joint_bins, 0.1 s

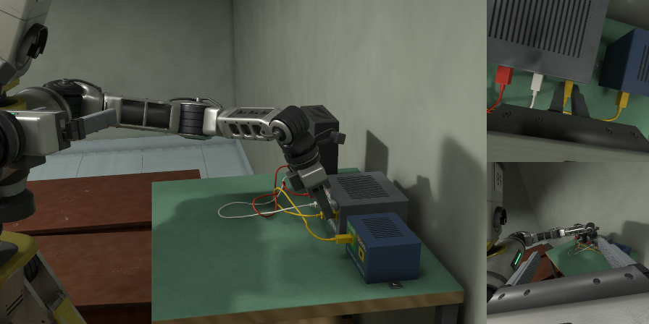R joints 30 52 27 126 -49 77 -19, 301 -209 1230, 23 97 -7, 97 -23 8, 110. L joints 75 29 -66 71 -127 88 56, 624 215 915, 36 12 -92, 33 -94 0, 14. Torso joints 369. Base. Camera 700 -957 1462, -20 92 -35, 98 20 -2

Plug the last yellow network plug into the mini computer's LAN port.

128 128 128 128 128 128 128 255 128 128 128 128 128 128 128 74 128 128 128 128
